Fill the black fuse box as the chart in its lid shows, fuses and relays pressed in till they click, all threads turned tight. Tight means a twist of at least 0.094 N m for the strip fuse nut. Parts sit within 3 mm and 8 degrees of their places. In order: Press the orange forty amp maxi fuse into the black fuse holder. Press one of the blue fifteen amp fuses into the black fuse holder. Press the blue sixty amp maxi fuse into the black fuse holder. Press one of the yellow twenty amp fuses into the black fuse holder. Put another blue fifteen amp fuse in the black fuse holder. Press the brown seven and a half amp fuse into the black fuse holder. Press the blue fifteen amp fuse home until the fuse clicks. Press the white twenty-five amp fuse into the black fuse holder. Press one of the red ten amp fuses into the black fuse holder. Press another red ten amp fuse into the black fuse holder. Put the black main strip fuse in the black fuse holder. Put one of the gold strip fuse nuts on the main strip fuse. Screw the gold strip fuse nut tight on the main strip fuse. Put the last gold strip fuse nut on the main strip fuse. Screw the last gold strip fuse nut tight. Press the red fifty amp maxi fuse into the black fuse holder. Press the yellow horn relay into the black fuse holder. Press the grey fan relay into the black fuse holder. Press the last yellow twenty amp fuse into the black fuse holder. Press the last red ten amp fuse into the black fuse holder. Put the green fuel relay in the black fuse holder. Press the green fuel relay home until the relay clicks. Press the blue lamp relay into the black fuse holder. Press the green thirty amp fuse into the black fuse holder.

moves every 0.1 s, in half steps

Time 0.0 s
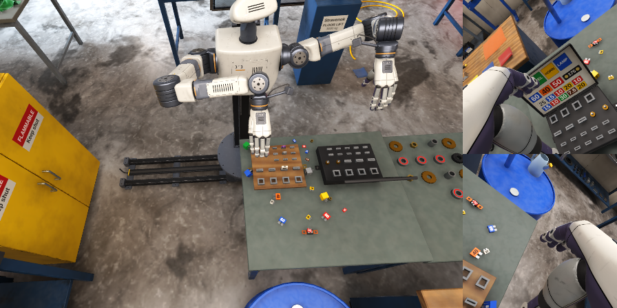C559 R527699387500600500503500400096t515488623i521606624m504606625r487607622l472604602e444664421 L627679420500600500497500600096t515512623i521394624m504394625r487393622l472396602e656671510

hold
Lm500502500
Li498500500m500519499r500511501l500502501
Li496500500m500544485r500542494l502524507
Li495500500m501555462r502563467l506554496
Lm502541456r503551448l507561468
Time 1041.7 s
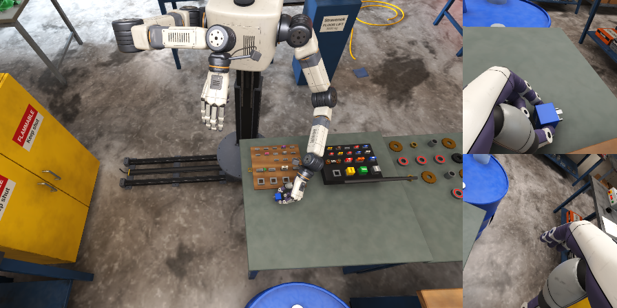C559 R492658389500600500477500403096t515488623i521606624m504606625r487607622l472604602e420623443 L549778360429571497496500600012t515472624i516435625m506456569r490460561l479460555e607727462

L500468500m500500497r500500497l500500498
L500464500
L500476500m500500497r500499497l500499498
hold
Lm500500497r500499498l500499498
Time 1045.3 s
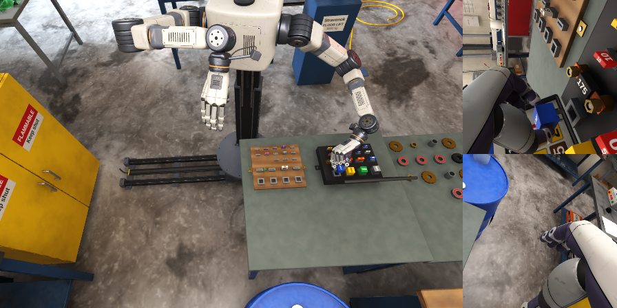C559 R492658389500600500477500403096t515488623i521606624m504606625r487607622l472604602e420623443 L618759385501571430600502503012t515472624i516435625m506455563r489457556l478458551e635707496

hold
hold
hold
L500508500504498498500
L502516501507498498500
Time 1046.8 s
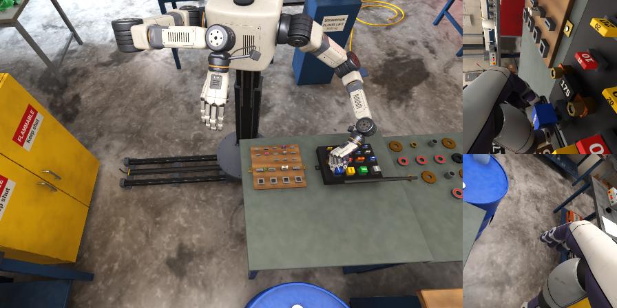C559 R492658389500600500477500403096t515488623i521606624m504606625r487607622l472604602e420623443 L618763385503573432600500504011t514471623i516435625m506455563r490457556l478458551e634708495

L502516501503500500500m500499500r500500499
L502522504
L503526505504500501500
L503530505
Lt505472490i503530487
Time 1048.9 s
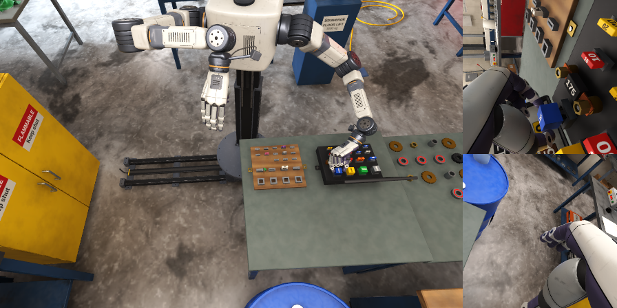C559 R492658389500600500477500403096t515488623i521606624m504606625r487607622l472604602e420623443 L618761385503573432600500504019t513477624i515429626m506457571r490459562l478460555e635707495

L500474497512480517500t501495501i500507500m500499503r500500504l501501504
L500482497519468527500t501489500i501513500
L500488497524460530500t501488500i501509500
L501490496526454532500t501495500i501507500m500500501
L501492496526452532500t500497500
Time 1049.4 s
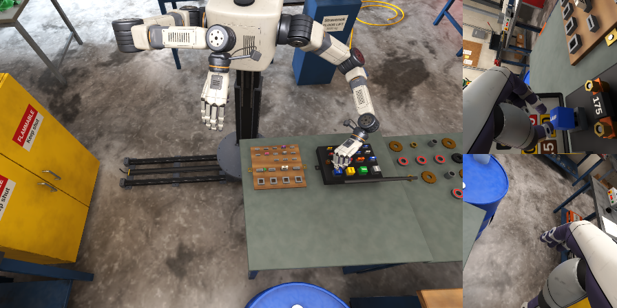C559 R492658389500600500477500403096t515488623i521606624m504606625r487607622l472604602e420623443 L618756385503583444594517531004t515467624i516440626m506456574r490460566l479461559e638703496

L500494497524452528500t500498499i501506498r500500499
L498494496523454522500t500498500i500501500e524462499
L498494496522458518500
L500494497520462517500
L501496498517464514500i500499500
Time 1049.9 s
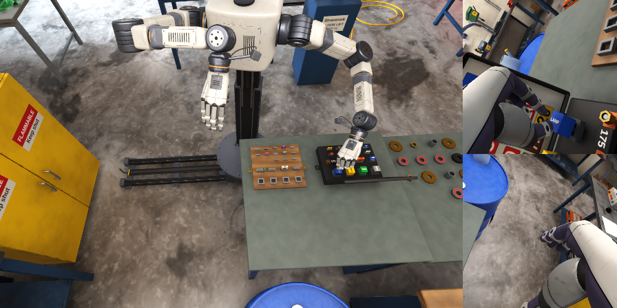C559 R492658389500600500477500403096t515488623i521606624m504606625r487607622l472604602e420623443 L618755385502593464567525570001t515465624i516442626m506456574r490460566l479461559e643694495

L500496497515466513500r500500501e519462487
L500496497517466511500
L500496497518466510500
L498496496519464508500
L498494496519460508500
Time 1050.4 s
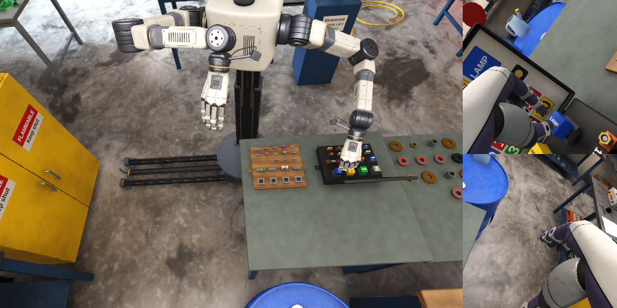C559 R492658389500600500477500403096t515488623i521606624m504606625r487607622l472604602e420623443 L618754385501598482536517592001t515465625i516442626m506456574r490460566l479461559e645691493

L501494496520454507500
L501496496522450505500
L501500496520458504500
L501506496514470502500
hold
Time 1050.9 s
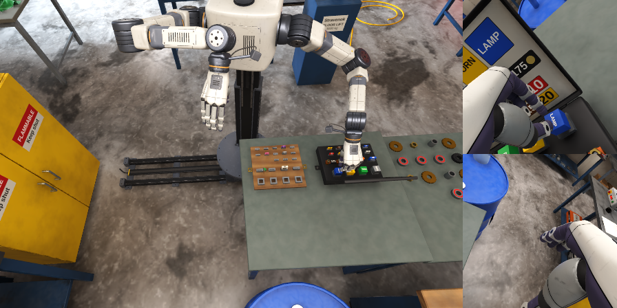C559 R492658389500600500477500403096t515488623i521606624m504606625r487607622l472604602e420623443 L618754384500600499499501600001t515465625i516442626m506456574r490460566l479461559e640700489

L500502500503496500500
hold
hold
L499516502
L497528500
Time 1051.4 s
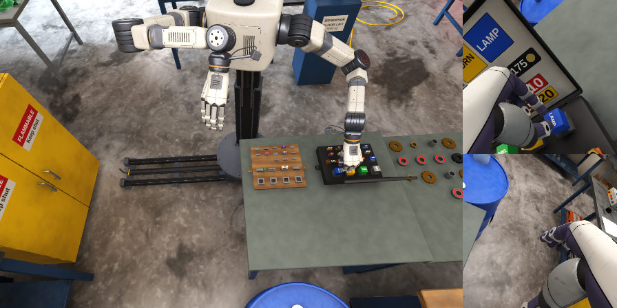C559 R492658389500600500477500403096t515488623i521606624m504606625r487607622l472604602e420623443 L618755384500600500497500600001t515465625i516442626m506456574r490460566l479461559e640701488

L500534503502500501500
L502532507504500501500
L504534514506500499500
L507546516508500499500
L509554518510500501500
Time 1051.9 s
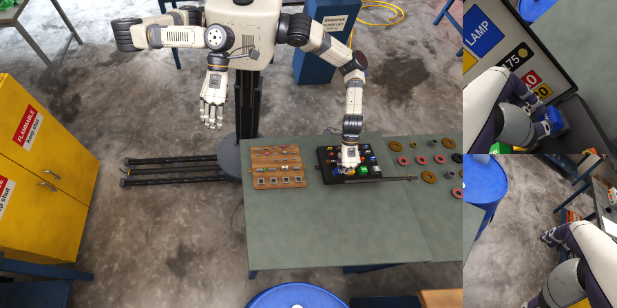C559 R491658390500600500477500403096t515488623i521606624m504606625r487607622l472604602e420623443 L617758384500600499498501600000t515464624i516441626m506456574r490460566l479461559e639702488

L509562520513500500500t499501500
L511564522
Li499502500
Lt499503501
Li500503499
Li500504499
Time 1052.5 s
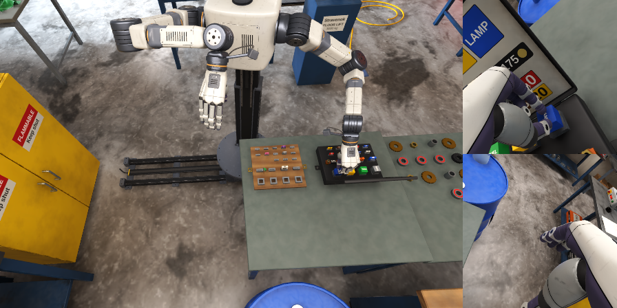C559 R491658390501600500477500403096t515488623i521606624m504606625r487607622l472604602e420623443 L617758385499600498498502600000t515463624i515439626m506456575r490460566l479461559e639703488

L517566527516498500500t499504501
L522566534t500502500i500503499
L520566532t500496499i501508498m500500498r500500498l500500499
Lt501492498i502513497m500500497r500500497l501500498
L517564527t501491497i502515496m500500497r500500497l501500497
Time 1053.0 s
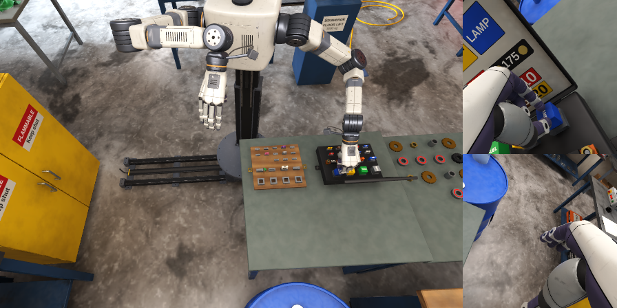C559 R490658390501600500477500403096t515488623i521606624m504606625r487607622l472604602e420623443 L618759386499600497498503600000t515460623i515434626m506456572r490460564l479461558e639702490

L517564527520498498500t501497499i502512497m500500497r500500497
Lt500498499i501514497m500500497r500500497l500500498
L515564526t500498500i502515497m500500497r500500497l500499498
L515562526t500497499i502516496m500500497
L513550522514498499500t500496499i502517496m500500497r500499498l500499498
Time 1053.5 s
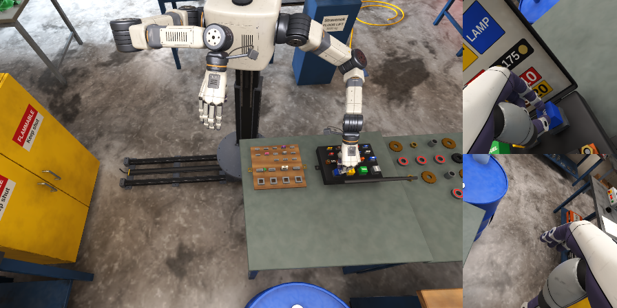C559 R491658390501600500477500403096t515488623i521606624m504606625r487607622l472604602e420623443 L618759386499600498498502600000t516457622i516434626m507456568r490460560l479460555e639702490

L510536513511498499500t500495498i502519495m500500497r500499498l500499498
L508518506508498499500t500495498i502520494m500500497r500499498
L504498501507500498500r500499498l500499498
L503482500504500498500m500499498r500499498
L500466497i501508497
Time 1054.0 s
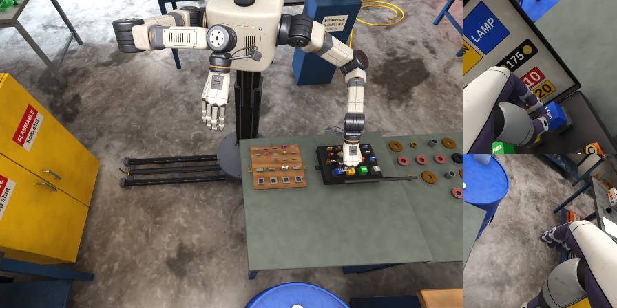C559 R493658389500600500477500403096t515488623i521606624m504606625r487607622l472604602e421623443 L619756386499600499497501600000t516457622i517446623m507455564r490458557l478459552e639702490

L497474500m500499499r499499498l500499499
L499490502
hold
Li501507498
hold
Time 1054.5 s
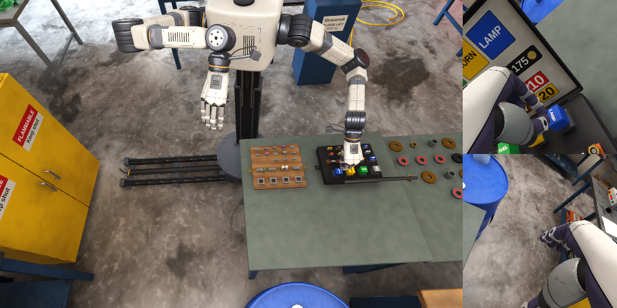C559 R492658389500600500477500403096t515488623i521606624m504606625r487607622l472604602e420623443 L619754386500600500497500600000t516456622i517446624m507455563r489457556l478458551e640700490

Lt499508502i499496502m499502511r501502510l501503509
hold
L499502502
Lt500503501l500500502
hold
hold
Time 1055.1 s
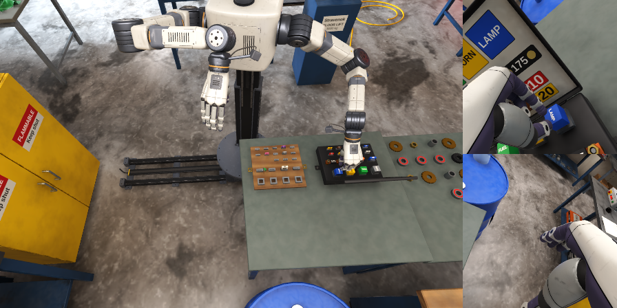C559 R492658389500600500477500403096t515488623i521606624m504606625r487607622l472604602e420623443 L618754386500600500497500600000t515464624i516442625m506457574r490459566l479461560e640701490

L499512492
L496522486
L498526490503500500500
L498526499
L501526506504500501500
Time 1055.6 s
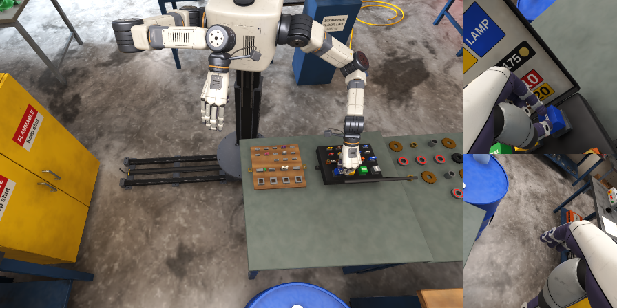C559 R492658389500600500477500403096t515488623i521606624m504606625r487607622l472604602e420623443 L618758384500600501497499600000t515465624i516443625m506457574r490459566l479461560e639702488

L501530514506500499500
L503540518508500499500
L505550519510500501500
L506558524
L509564526513498500500t500502501
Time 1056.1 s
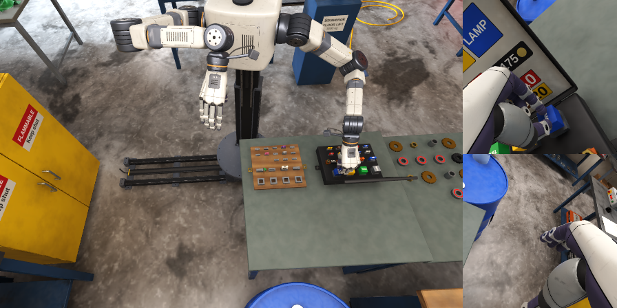C559 R491658390500600500477500403096t515488623i521606624m504606625r487607622l472604602e420623443 L617759384500600500498500600000t515463624i516440625m506457574r490459566l479461560e639702488

L509564526
Lt501503501
Lt501504501i501503500
Lt501505501i501504500
hold
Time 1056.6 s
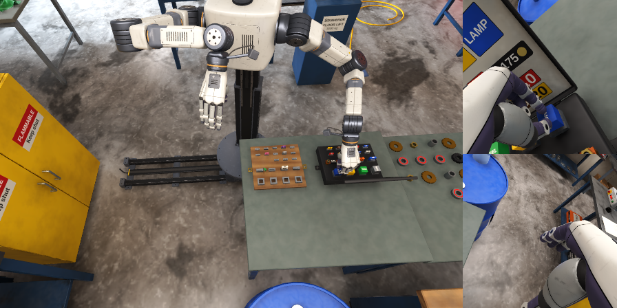C559 R491658390501600500477500403096t515488623i521606624m504606625r487607622l472604602e420623443 L617759385499600499498501600000t515463624i516440626m506457574r490459566l479461560e639703488

L512564523t500505502i500504500
L515564523t500504501
Li500505499
Lt500499499
Lt500498499
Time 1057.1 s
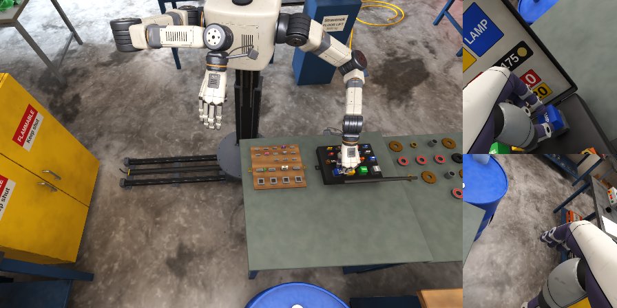C559 R490658390501600500477500403096t515488623i521606624m504606625r487607622l472604602e420623443 L617759385499600499498501600004t515468625i516440626m506457574r490459566l479461560e639703488

Lt500497499i501505499
hold
L508506494502500501500t500497500
Li500506499
Li500505499
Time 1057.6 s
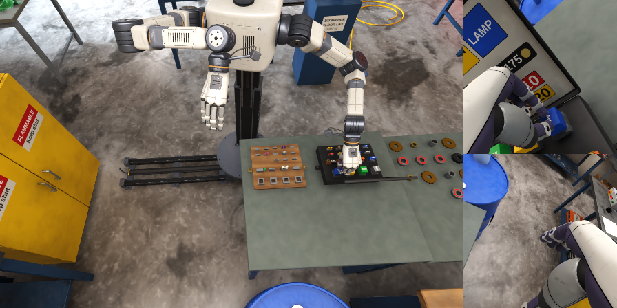C559 R492658389500600500477500403096t515488623i521606624m504606625r487607622l472604602e420623443 L618758384498600498498502600000t516466625i516445625m506457574r490459566l479461560e639703489

L503510503i499498500
hold
L500510500t498499500i500496501
L503516503503500500500
L505528509506500499500t499500500
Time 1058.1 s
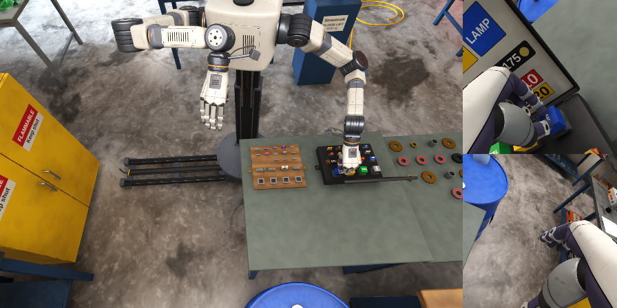C559 R492658389500600500477500403096t515488623i521606624m504606625r487607622l472604602e420623443 L618758384499600500498500600000t515463624i516442626m506457574r490459566l479461560e639702488

L504544517510500498500
L506564524513498497500t499501500i499500500
L508572525514498499500t499503500
L508570525
Lt500501500
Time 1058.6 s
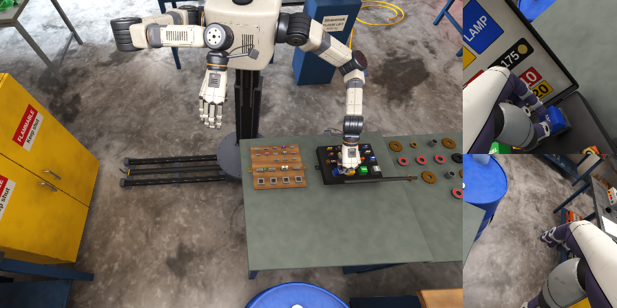C559 R491658390500600500477500403096t515488623i521606624m504606625r487607622l472604602e420623443 L618759385500600499498501600000t514465624i516443625m506457574r490459566l479461560e639703488

Lt501500500
Li499498501
L505560519514500499500
L504546511511500499500
L503528503508500499500i499497501
L501510493503500500500
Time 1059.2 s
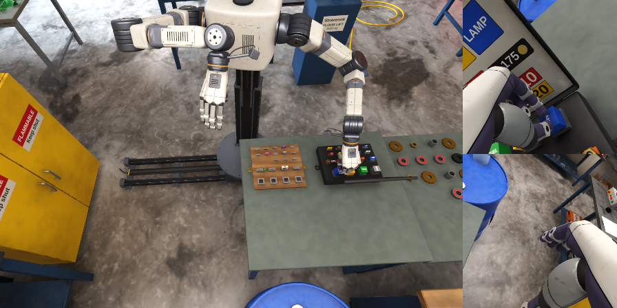C559 R491658390500600500477500403096t515488623i521606624m504606625r487607622l472604602e420623443 L618759384500600500498500600000t515465624i516444624m506457574r490459566l479461560e639703488

L501490490i499496502
L501474493i499494502
L499470494i500498501
L499484502i500501499
hold
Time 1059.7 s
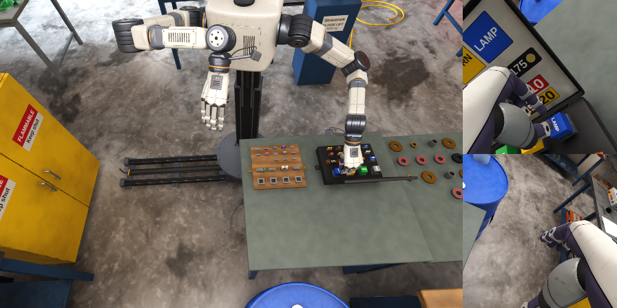C559 R492658389500600500477500403096t515488623i521606624m504606625r487607622l472604602e420623444 L618755383500600500498500600001t515465624i516440626m506457574r490459566l479461560e640701487

hold
L497502500t500502500i500498500
L479506501501502506500t500503500i500496500
L454508506503504513500
L422514513505508522500
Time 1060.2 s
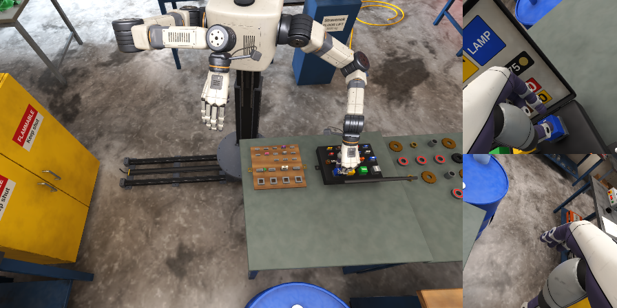C559 R492658389500600500477500403096t515488623i521606624m504606625r487607622l472604602e420623443 L613756384496600501499499600004t515467624i516439625m506457574r490459566l479461560e639702487

L398518516505512528500
L387520517506514531500
L384522518507514532500
L384522518506512534500
L382522519505512535500
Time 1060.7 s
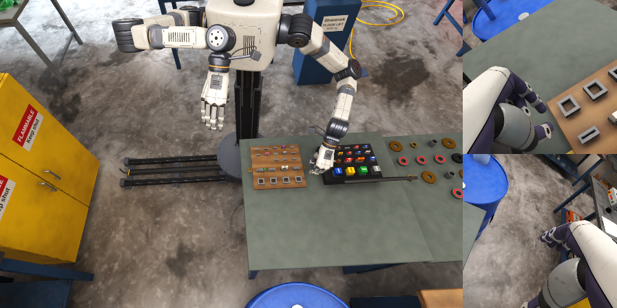C559 R492658389500600500477500403096t515488623i521606624m504606625r487607622l472604602e420623443 L583761388469595508512495599005t515468624i516438625m506457574r490459566l479461560e633711484

L380522520503512534500
L381522518503512534500
L384522518502512535500
L392522517502510533500
L422526513501506524500
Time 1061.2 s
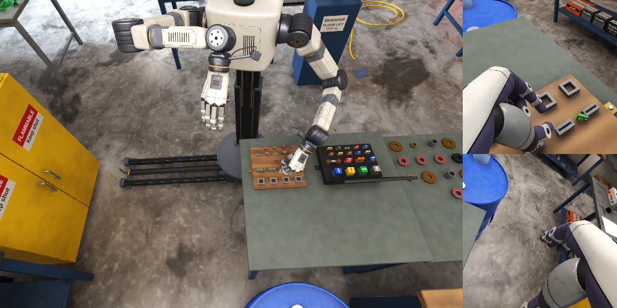C559 R492658389500600500477500403096t515488623i521606624m504606625r487607622l472604602e420623443 L551766393443581515524499597005t515468624i516438625m506457574r490459566l479461560e621722483

L451528509500504516500
L479520503
hold
hold
L502500501
L499502502t500501500
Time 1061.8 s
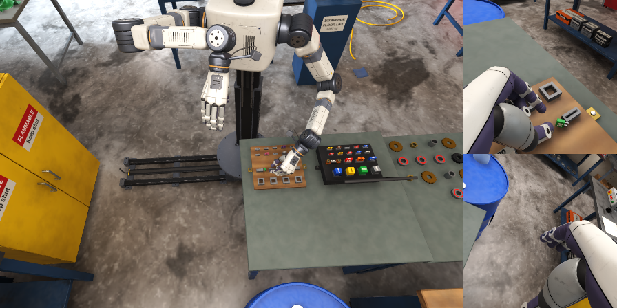C559 R492658389500600500477500403096t515488623i521606624m504606625r487607622l472604602e420623443 L544770394438577516525500597005t515468624i516438625m506457574r490459566l479461560e617725483

L489508504
L478516508500502500500
L470522508
L468528510500502500500
L479528506
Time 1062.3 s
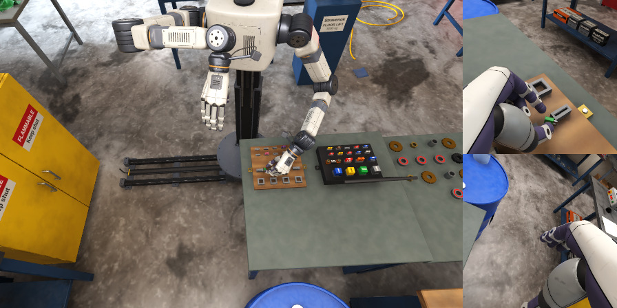C559 R492658389500600500477500403096t515488623i521606624m504606625r487607622l472604602e420623443 L538774396438577517527500596006t515468624i516438625m506457574r490459566l479461560e613728483

L493524502
L500514500
hold
hold
Lt499496500i500503500
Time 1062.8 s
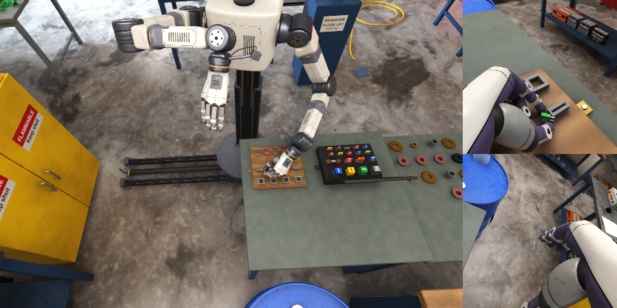C559 R492658389500600500477500403096t515488623i521606624m504606625r487607622l472604602e420623443 L537777396438577517527500596006t516468624i516438625m506457574r490459566l479461560e611729483

hold
Lt499496500i500504500
L500502500t499496500i500504500
Lt499496500i500504500
Lt498496500i500504500
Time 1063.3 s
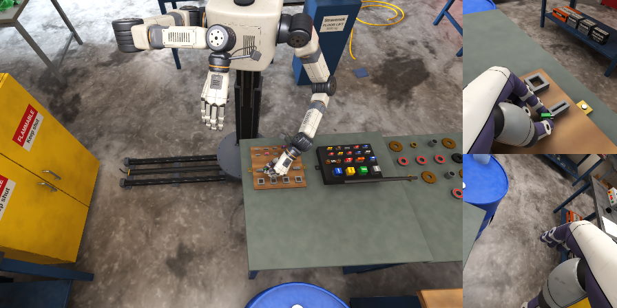C559 R492658389500600500477500403096t515488623i521606624m504606625r487607622l472604602e420623443 L537777396438577517527500596000t517464625i516444625m506457574r490459566l479461560e611729483

Lt498495500i500504500
Lt498498499i500501499
Lt499493498i501505498m500500499r500500499l500500499
Lt500489496i502510496m501500497r500500497l501500497
L500502500t500487495i502513495
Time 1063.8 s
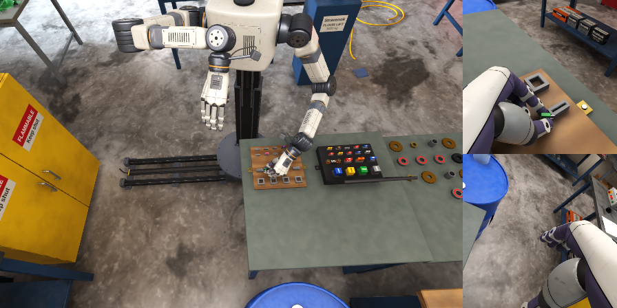C559 R492658389500600500477500403096t515488623i521606624m504606625r487607622l472604602e420623443 L537777396438577517527500596000t517462624i516445625m506457572r491459564l479461558e612729483

L504498501m500500497r500500497l501499497
L507494501i502513495m500500497r499500497l501500497
L506486499t500491497i502511496m500500497
L503480500t500494498i501507498m500500497r500500497l500500498
L502472501t500495499i501505499m500500497l500499498
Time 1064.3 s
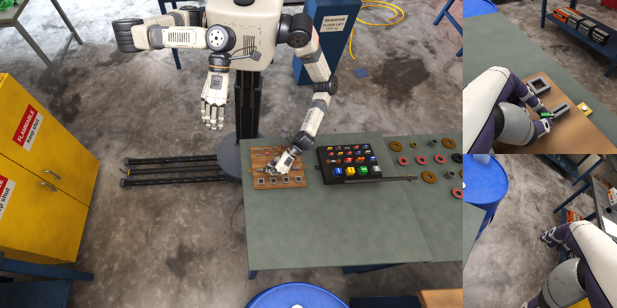C559 R492658389500600500477500403096t515488623i521606624m504606625r487607622l472604602e420623443 L538774396438577517527500596000t516462624i516445625m506456568r490460560l479460554e613728483

L502470501m500500497r500499498
L500478500m500499498l500499499
hold
hold
hold
L500496500t500497499i500503499
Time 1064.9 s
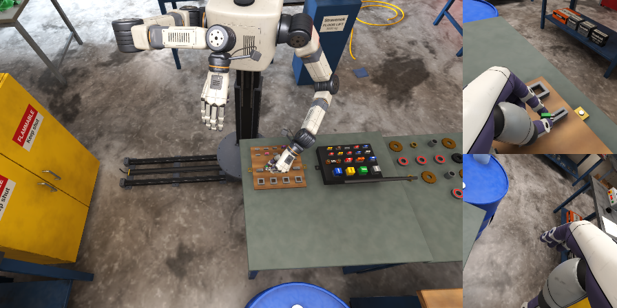C559 R492658389500600500477500403096t515488623i521606624m504606625r487607622l472604602e420623443 L538770396438577517527500596000t516462625i516445626m506455565r490459558l479459553e614727483

L500492500t500501500i500501500
Lt500502500i500498500
Lt500504500i500496500
Lt500506500i499492500m500500502r500500502l500500502
Lt499505500i499494500m500499503l500501504
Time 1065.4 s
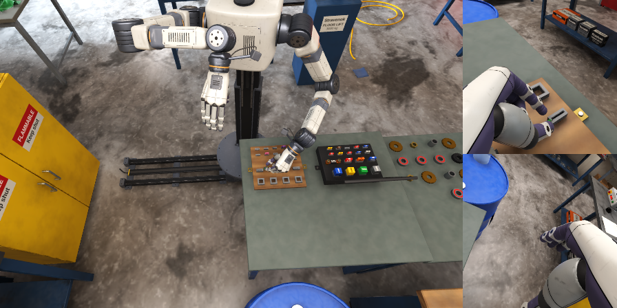C559 R492658389500600500477500403096t515488623i521606624m504606625r487607622l472604602e420623443 L538769396438577517527500596005t516468625i516440626m506455567r490459559l478459554e615727483

Lt499502500m500501506
Lm500501505r500500502l500501504
Lm500501504l501501503
Lr500500502
Lm500500502r500500502
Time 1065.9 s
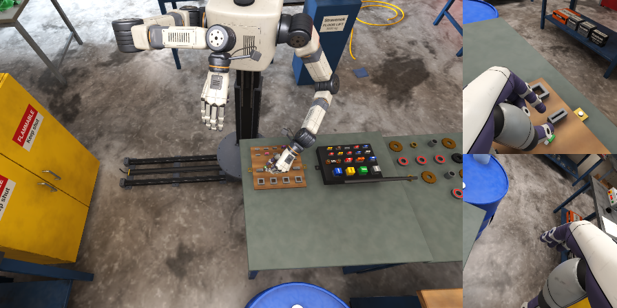C559 R492658389500600500477500403096t515488623i521606624m504606625r487607622l472604602e420623443 L538769396438577517527500596006t515469625i515438626m507456573r490459563l479461559e615727483

Lt500498499i500502499r500501504l500500501
L500500500493508499500t501493498i501506498r500501502l500499500
L499498502483518499500t500499500i500501500r500501502l500500501
L499498502474530497500t500496499i500503499l500500499
L496498502467540496500t500493498i501507498m500500497r500500498l500500498e514488477
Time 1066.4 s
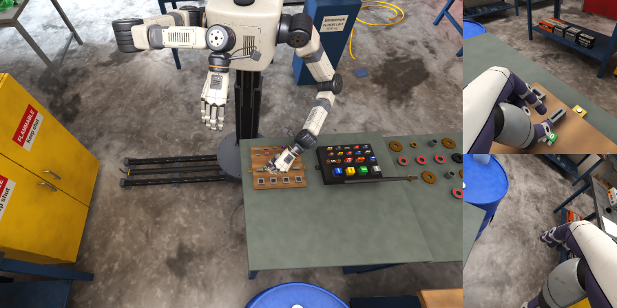C559 R492658389500600500477500403096t515488623i521606624m504606625r487607622l472604602e420623443 L538769396443580515542513590000t515464624i516442624m507456574r490460566l479461559e617725481

L496496502465546495500t501489496i502511496r500500497l501500497
L495496503464550493500m500500497r500500497l501499497
L495496503464552493500t501495498m500500497r500500497
L495498503465552495500t500503501i499497501m500500497r500500497l501500498
L496498505467552493500t500504502i499496502m500500497r500500497l500500498
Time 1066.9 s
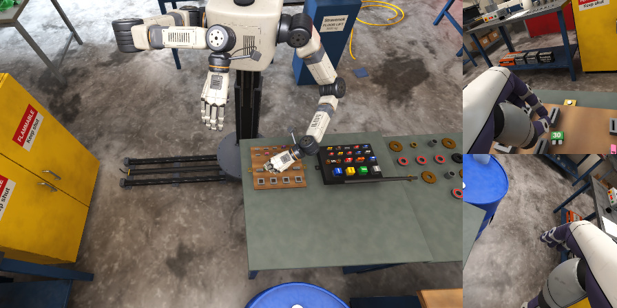C559 R492658389500600500477500403096t515488623i521606624m504606625r487607622l472604602e420623443 L537769397454588512578533553000t516460622i517446623m507456569r490460561l479460555e618723473

L496498505470554493500m500500497r500499498
L496496502471554491500t499505502i499494502m499500506r500500506l500501505
L496498502474554491500i499497501m500500504r500500504l500501503
L495498503475556490500m500500503
L495498503475556490500m500500502r499500502l500500502
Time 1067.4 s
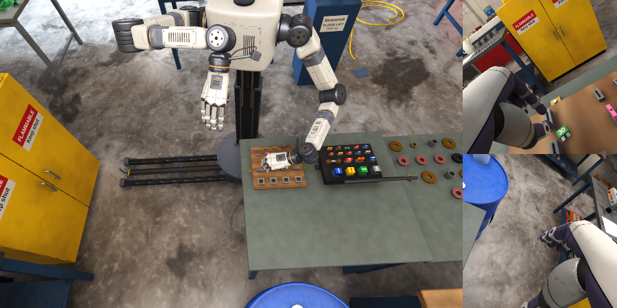C559 R492658389500600500477500403096t515488623i521606624m504606625r487607622l472604602e420623443 L537768398468594508595533499002t515465624i516441625m507456571r491460564l479461557e615722461

L495496503478556489500l500500502
L495496503479558491500
L496498502481558489500m500500501
L495498503483558489500
L495496503485558487500
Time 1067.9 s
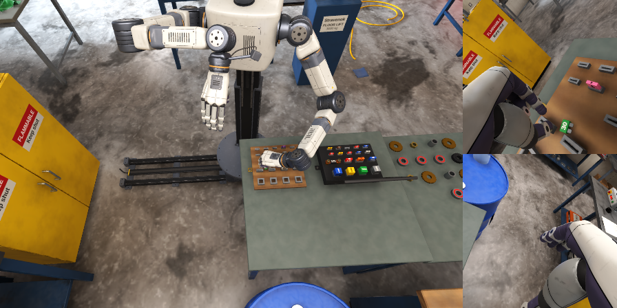C559 R492658389500600500477500403096t515488623i521606624m504606625r487607622l472604602e420623443 L536768399481598505582519445002t515466624i516441625m506457574r490460566l478461559e609719447

L495498503486560486500
L495498503487560487500
L495498503490558487500
L495496503492556485500
L495500503493554486500
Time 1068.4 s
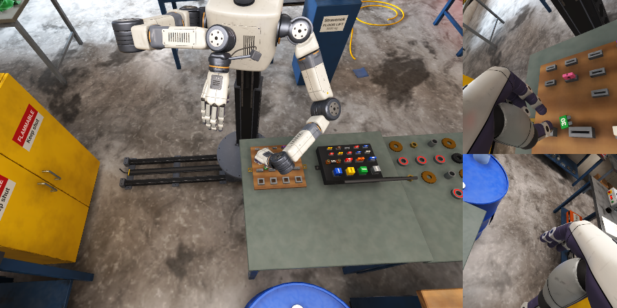C559 R492658389500600500477500403096t515488623i521606624m504606625r487607622l472604602e420623443 L535767399495600501542503409002t515466624i516441625m506457574r490460566l478461559e599715434

L496508502496542489500
L499518502498526493500
L499514502498512496500
hold
L500500500500500500500
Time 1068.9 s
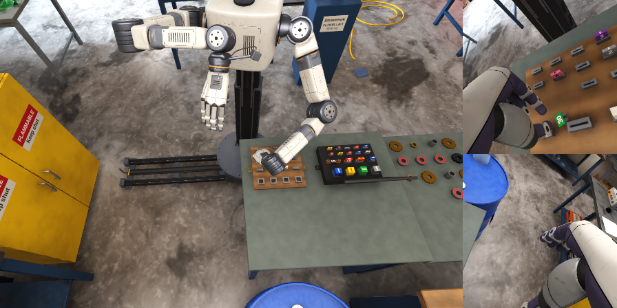C559 R492658389500600500477500403096t515488623i521606624m504606625r487607622l472604602e420623443 L535770399500600499526499404002t515466624i516441625m506457574r490460566l478461559e594714430

hold
L502504501
L506516502502498501500
L513530503502496501500
L512534502500496500500
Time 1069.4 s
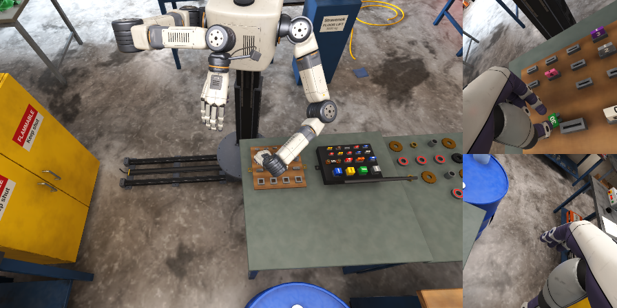C559 R492658389500600500477500403096t515488623i521606624m504606625r487607622l472604602e420623443 L536774400499600500528501404002t515466624i516441625m506457574r490460566l478461559e595714431

L506530499
L502518501
hold
Lt500497499i500502499
L500506500t501492498i501507498m500500499r500499499l500500499
